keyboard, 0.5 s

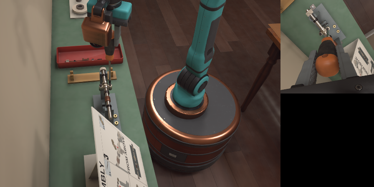R -51 500 638, 0 100 0, 97 0 -23, 31. Camera 1684, 6 75 66, 100 -8 0

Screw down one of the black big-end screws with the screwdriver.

> a3 f2 s1 q44 x31
